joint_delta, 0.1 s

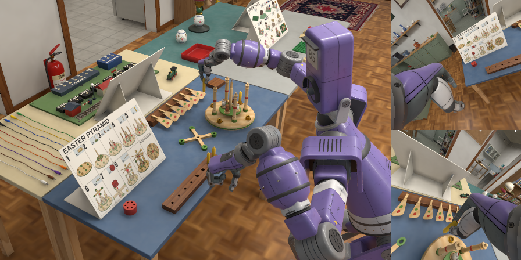R joints 131 54 -88 70 59 -77 57, 663 -438 224, 3 -2 -100, 77 -64 4, 3, tips 15 32 124, 17 56 126, 7 44 64, -10 43 56. L joints 20 89 59 124 94 -99 36, 383 359 342, 0 0 -100, -100 -4 0, 24, tips 15 -19 124, 15 -75 126, 6 -43 74, -10 -40 66. Torso joints 330. Base. Camera 195 1227 1167, 24 -78 -58, -96 -29 0

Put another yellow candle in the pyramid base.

R461531508446490555466497t501510497i501490497m500500500r500500500 L500500500499500500500499i500500499m500500500r500500500 B500500500
